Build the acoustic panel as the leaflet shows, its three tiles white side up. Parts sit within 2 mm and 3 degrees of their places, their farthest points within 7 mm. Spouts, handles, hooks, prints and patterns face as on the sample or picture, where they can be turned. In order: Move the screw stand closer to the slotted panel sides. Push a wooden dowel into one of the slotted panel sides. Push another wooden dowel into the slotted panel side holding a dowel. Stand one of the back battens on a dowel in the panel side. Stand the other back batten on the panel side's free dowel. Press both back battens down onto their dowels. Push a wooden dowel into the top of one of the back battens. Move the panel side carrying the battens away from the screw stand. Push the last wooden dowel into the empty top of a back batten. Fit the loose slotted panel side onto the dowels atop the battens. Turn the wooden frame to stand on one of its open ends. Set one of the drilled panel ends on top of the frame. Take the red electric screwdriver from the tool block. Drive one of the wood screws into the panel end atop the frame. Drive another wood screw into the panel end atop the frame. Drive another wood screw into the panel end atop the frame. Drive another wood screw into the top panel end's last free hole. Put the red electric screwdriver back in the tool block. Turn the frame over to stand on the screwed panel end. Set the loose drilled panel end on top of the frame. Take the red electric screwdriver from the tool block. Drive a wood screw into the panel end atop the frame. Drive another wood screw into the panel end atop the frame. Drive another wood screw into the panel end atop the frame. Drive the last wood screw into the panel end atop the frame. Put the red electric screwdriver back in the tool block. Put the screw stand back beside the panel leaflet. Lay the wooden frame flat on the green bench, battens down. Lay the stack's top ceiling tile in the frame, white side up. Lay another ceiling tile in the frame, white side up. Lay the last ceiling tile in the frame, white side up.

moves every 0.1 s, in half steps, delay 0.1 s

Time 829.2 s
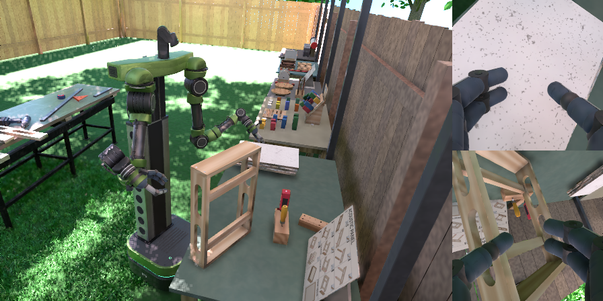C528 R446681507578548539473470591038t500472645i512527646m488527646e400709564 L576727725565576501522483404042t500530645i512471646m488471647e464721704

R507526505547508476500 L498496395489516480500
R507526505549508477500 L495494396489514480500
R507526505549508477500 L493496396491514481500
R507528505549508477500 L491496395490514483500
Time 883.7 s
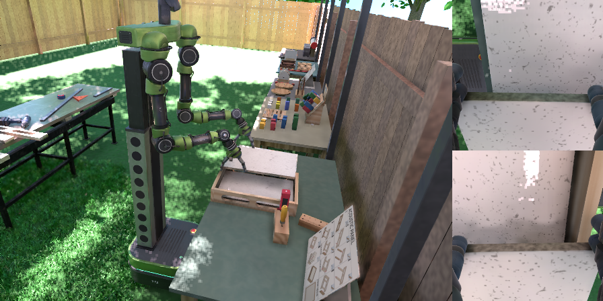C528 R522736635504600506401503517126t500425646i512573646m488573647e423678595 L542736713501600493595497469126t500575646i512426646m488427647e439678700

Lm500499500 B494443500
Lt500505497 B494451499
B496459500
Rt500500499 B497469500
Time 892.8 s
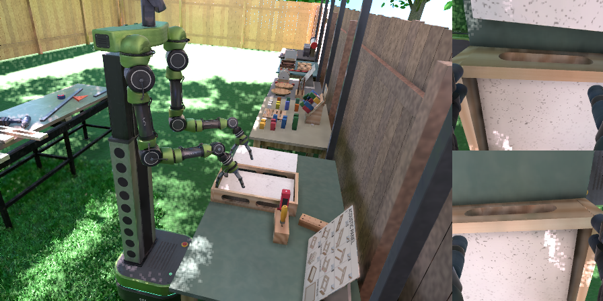C528 R519738602507600507402505520126t500425646i512573646m488573647e418678571 L538738687503599490597495476126t500575645i512426646m488427647e435678676

R534500559496502505500 L495516496500504504500
R544500577494502504500 L497518497502506505500
R551498586493502506500 L496518498
R553500591493502506500 L494518498503506503500
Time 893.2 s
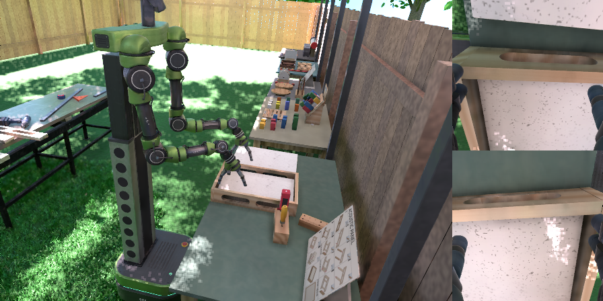C528 R524738610504600504402503521126t500425646i512573646m488573647e428677576 L538741686501600491597497474126t500575645i512426646m488427647e436678676

R551506590495502507500 L494518498500504504500
R547520584495502507500 L493518495500506504500
R536544565496502505500 L495516496500504504500
R523568544 L495518496501504503500
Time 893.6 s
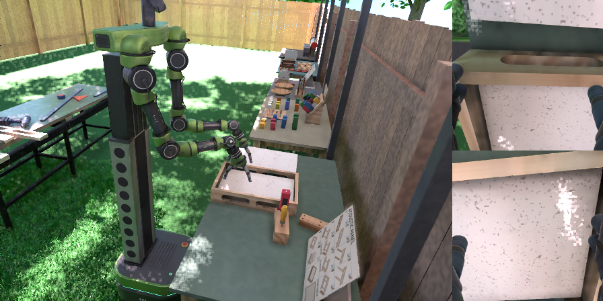C528 R532740623501600501402500522126t500425646i512573646m488573647e441672585 L537744686499600491596499472126t500575645i512426646m488427647e437678677

R511584522 L495518496501504503500
R502588510 L497518497
R499576502 L497518497
R498558499 L496518498
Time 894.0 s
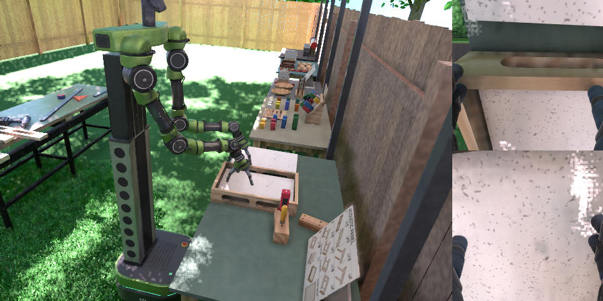C528 R535752627500600500402500522126t500425646i512573646m488573647e447669590 L537747686497600492595500470126t500575645i512426646m488427647e438678677

R496542498 L498516499
R498530499 L498514499
R498520499
L496510498
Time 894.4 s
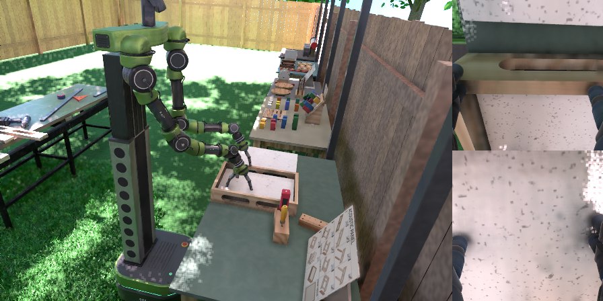C528 R535758628500600500402500522126t500425646i512574646m488574646e450667591 L537749685498600492595500470126t500575645i512426646m488426646e439678677

Rt500501500
hold
Ri500499501
Lt500499501
hold
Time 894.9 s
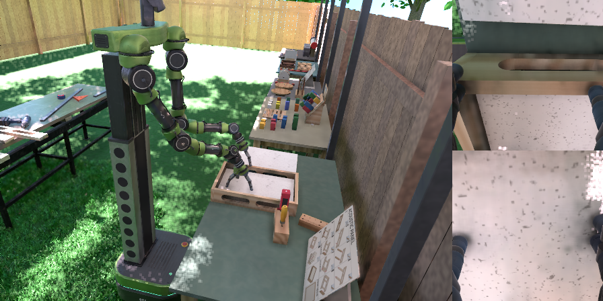C528 R535758628500600501402500522126t500425645i512575646m488575646e450667591 L537749685498600492595500470126t500575645i512426646m488426646e439678677

R493512501m500498501 Lm500502501
R491512505i500498501
Rm500497501
Ri500498501
Ri500498501
R493512501m500498501 Lm500503501
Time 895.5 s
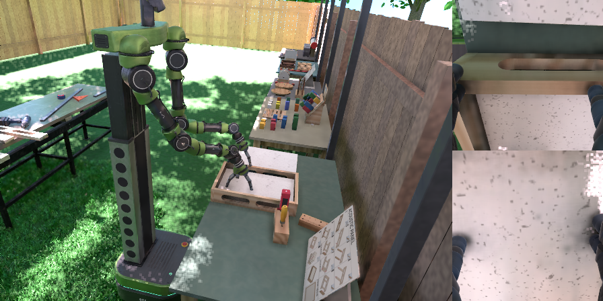C528 R535758628499600500402499522126t500424645i512574647m488573646e450667592 L537749685498600492595500470126t500575645i512426646m488426646e439678677

Rt500502501i500498501 Lt500499500
hold
R493512501t500503501 Lm500503501
R491520507i500498501
R489526511 Lt500498501m500504502
R487526510t500504502
R488526508i500497501
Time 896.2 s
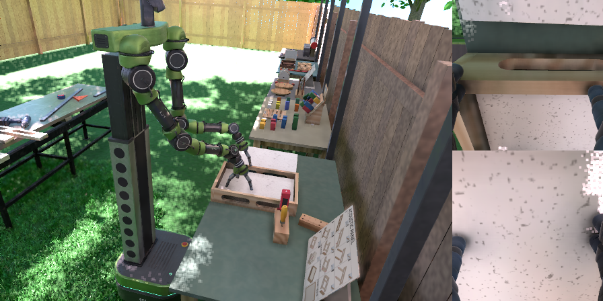C528 R535758629499600500402499521126t500423644i512575646m488574646e451667592 L537749685498600492595500470126t500575645i512426646m488426646e439678677

hold
Rt500506503m500497502
Rt500507503i500496502 Lm500504501
Rm500496502
Rt500508503i500495502
R487526505m500495502 Lm500504502
Rt500508503i500494502
R486526507t500509504m500494502 Lm500505502
Ri500494502
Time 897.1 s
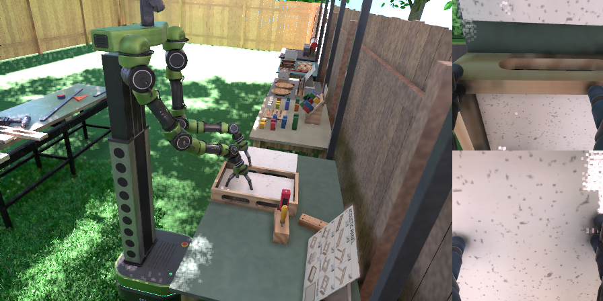C528 R535758629499600501402499521126t500423644i512575646m488575646e451666593 L537749685498600492595500470126t500575645i512426646m488426647e439678677

Rt500510504m500494502
Ri500494502m500494502 Lt500497501
Rt500511504
Rt500511504
Rt500512504i500493503m500493502
R486528503
R485528505t500512504
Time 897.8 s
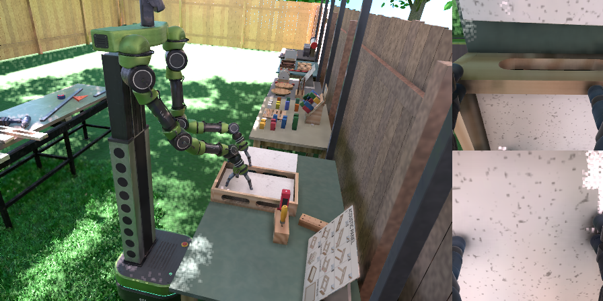C528 R534758630499600500402499521126t500424645i512575646m488575646e451666593 L537749685498600492595500470126t500575645i512426646m488426646e439678677

Ri500492503m500492503
hold
Rt500512505
Rt500513505i500492504 Lt500497502
Ri500491504m500492504 Lm500505502
R486528503
Lm500505502
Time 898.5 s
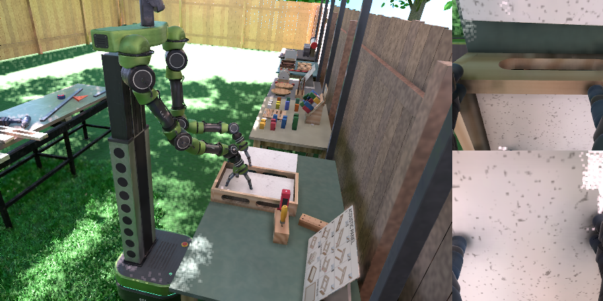C528 R534758630499600501402499521126t500425645i512574647m488574647e451666593 L537749685498600492595500470126t500575646i512426646m488426647e439678677

R485528505t500513505 Lt500497501
R487528505i500491503
hold
R487528505t500514505
hold
Rm500492502
Lt500497501
Ri500491502
hold
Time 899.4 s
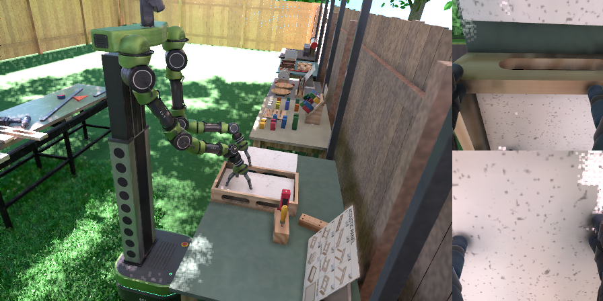C528 R534758631500600500402499521126t500425646i512574647m488573646e451666593 L537749685498600492595500470126t500575646i512426646m488426647e439678677

R488524497t500513504
R488520493
R489504491t500513504 Lm500506502
R489482491t500513504 L497508501
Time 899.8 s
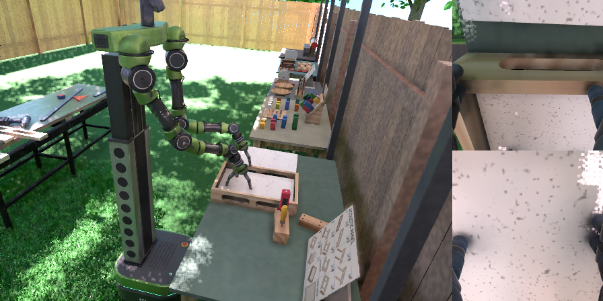C528 R534758631500600501402500521126t500427646i512573646m488573647e450667592 L537749685498600492595500470126t500575645i512426646m488426647e439678677

R490456492m500493503 L496492500
R493428495t500508502i500496502m500496502 L496474500
R498408499t500498499i500504499m500503499 L496458498
R496402498t500490497i500507498m500506498 L496450498m500499500
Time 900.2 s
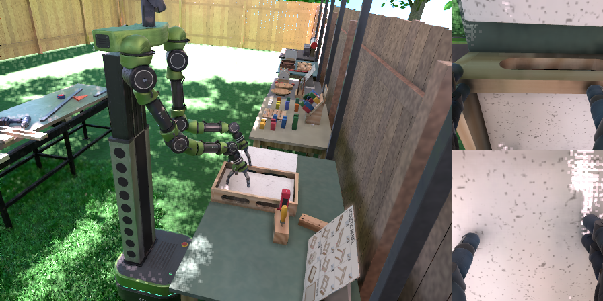C528 R533750630500600500402500522113t500437649i512567649m488567649e445670590 L537746686497600492595500470126t500572646i512426646m488431648e438679677

R494414498t500489497m500506498 L496458498t500501499m500496498
R494432498i500504499 Lt500502499m500495498
R496458498t500496498m500502499
Rt500498499
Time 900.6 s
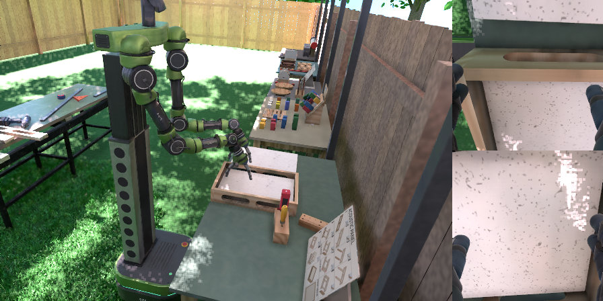C528 R533739630500600500402500522126t500427646i512573647m488573647e443671588 L537741686497600492595500470126t500574646i512426646m488427647e438678677

Lt500501500
hold
hold
hold
hold
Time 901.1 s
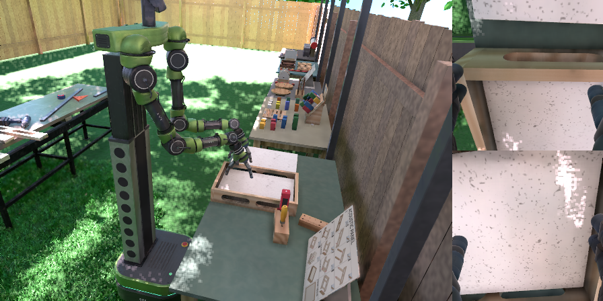C528 R533738630500600500402500522126t500425645i512573647m488573647e443671588 L537741686497600492595501470126t500575646i512426646m488427646e438678677

hold
L499502497
hold
hold
hold
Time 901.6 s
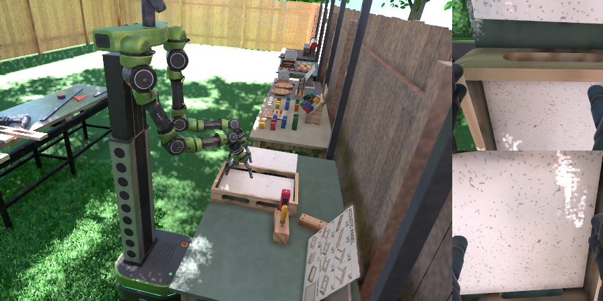C528 R533738630500600500402500522126t500425645i512573647m488573647e443671588 L537741685497600492595501470126t500575646i512426646m488427646e438678677

L496498498
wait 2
R498500495506504500500
R498498490513510501500
R496496472523516503500
R496492451530522501500
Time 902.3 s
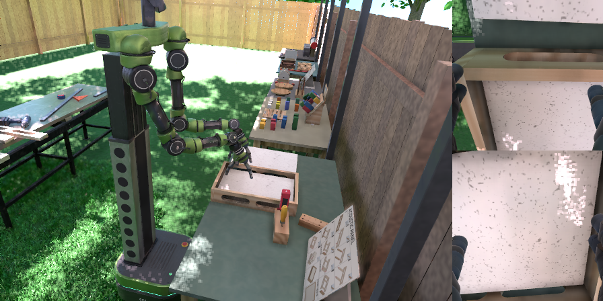C528 R533738629500600505403498525126t500425645i512573647m488573647e442672587 L537741685497600492595501470126t500575646i512426646m488427646e438678677

R493492422536526502500
R494492400538528503500
R490498394540528503500
R489502400540528503500
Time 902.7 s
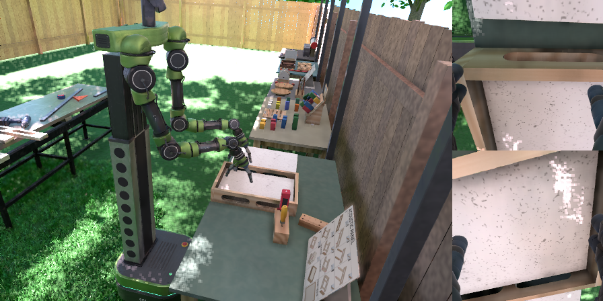C528 R533737617500597524408491537126t500425645i512573647m488573647e436675578 L537741685497600492595501470126t500575646i512426646m488427646e437678677

R488506415542528504500
R488508428542528504500
R488510439542528504500
R489512448542528504500
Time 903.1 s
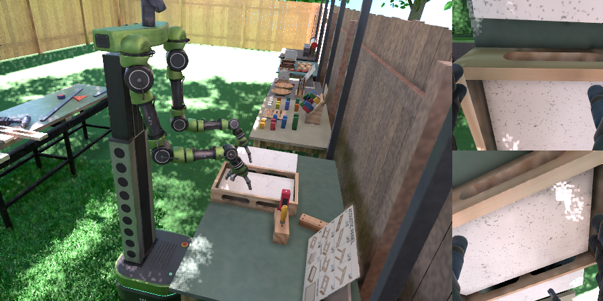C528 R531738605503590544414479547126t500425645i512573647m488573647e430677572 L537741685497600492595501470126t500575646i512426646m488427646e438678677

R489514454542528504500
R490516461543528505500
R488516465543528505500
R489518469543528505500
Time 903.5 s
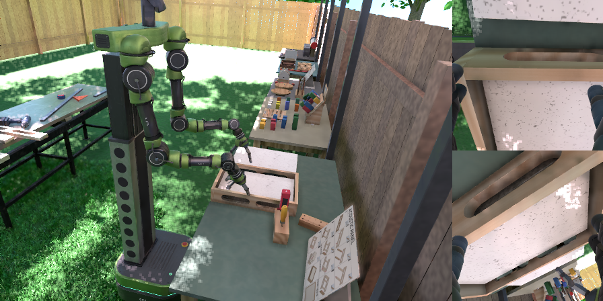C528 R530740599509576564424464553126t500425645i512573647m488573647e426677569 L537741685497600492595501470126t500575646i512426646m488427646e438678677

R489518474543528505500
R489518478542528504500
R489520480542526504500
R490520483542526504500
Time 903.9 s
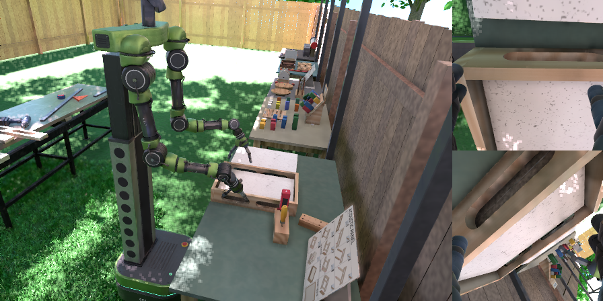C528 R529742596516563576431452554126t500425645i512573647m488573647e424678568 L537741685497600492595501470126t500575646i512426646m488427646e438678677

R490520487543526505500
R490522492543528505500
R491522496543528505500
R491524501543526505500
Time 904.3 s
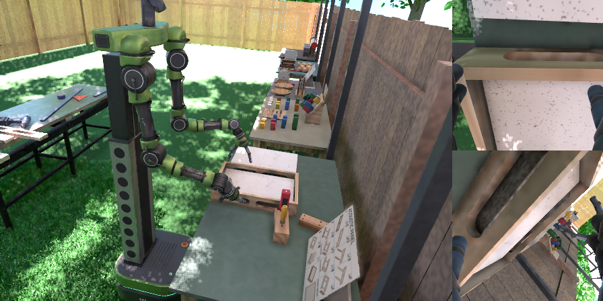C528 R528745595526545585440438551126t500425645i512573647m488573647e423678567 L537741685497600492595501470126t500575646i512426646m488427646e438678677

R492524508542524504500
R496524516537522504500
R499518528525516502500
R503512536514510502500
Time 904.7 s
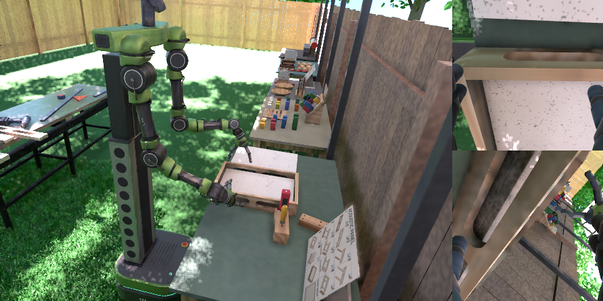C528 R528748597536528589447427544126t500425645i512573647m488573647e424678567 L537741685497600492595501470126t500575646i512426646m488427646e438678677

R502504531
hold
hold
R499500502
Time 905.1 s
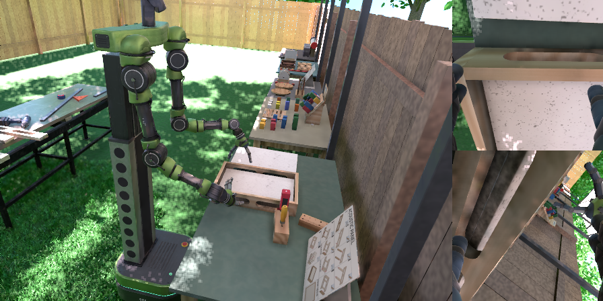C528 R528749601537526589448426543126t500425645i512573647m488573647e424678567 L537741685497600492595501470126t500575646i512426646m488427646e438678677

hold
hold
R502498512
R503498523
R506498533
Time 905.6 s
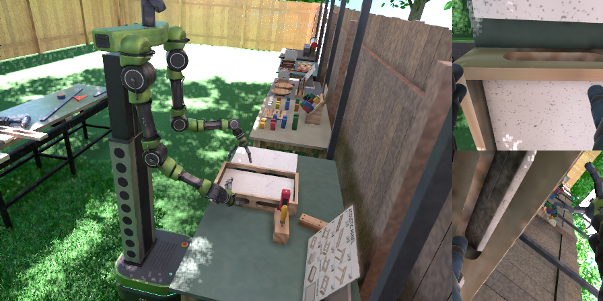C528 R529749601537526589449426543126t500425645i512573647m488573647e425678567 L537741685497600492595501470126t500575646i512426646m488427646e438678677

R507498535
R507498529
R505498524
hold
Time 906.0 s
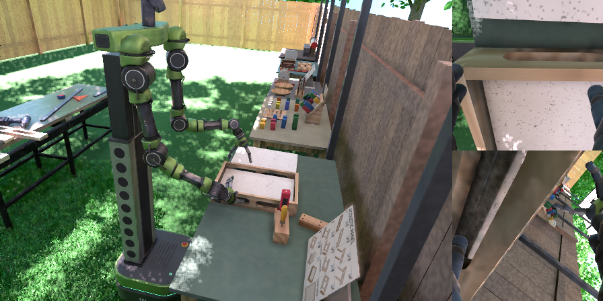C528 R530749607537526589449426543126t500425645i512573647m488573647e426677568 L537741685497600492595501470126t500575646i512426646m488427646e438678677

hold
hold
hold
hold
hold
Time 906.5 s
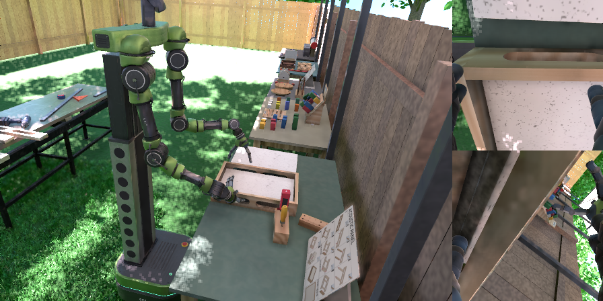C528 R530749608537526589449426543126t500425645i512573647m488573647e426677568 L537741685497600492595501470126t500575646i512426646m488427646e438678677

R499498502
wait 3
R499498502
R498498504
hold
hold
Rt500501501
